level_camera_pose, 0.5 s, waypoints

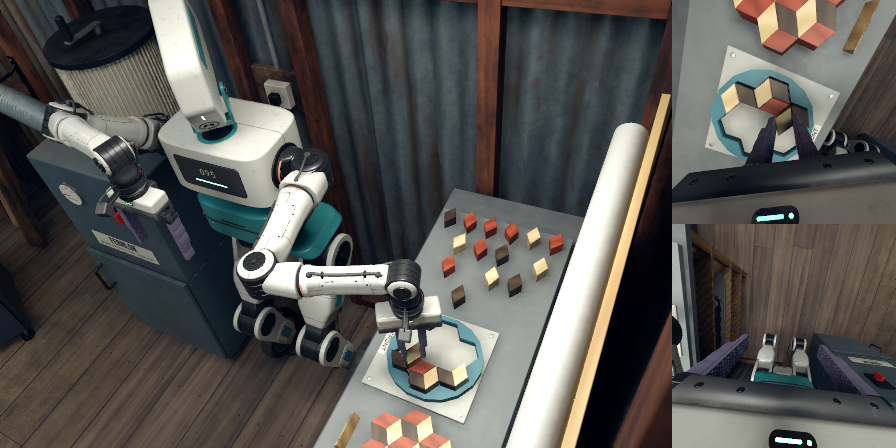R -534 898 864, 0 100 0, -88 0 47, 128. L -17 1136 684, 0 100 0, -100 0 -3, 30. Base. Camera 2073, -12 71 69, 99 16 0
R366725466500600500412500547128 L496784421500600500400500497030 B500500500

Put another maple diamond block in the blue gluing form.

L496787421500600500400500497045
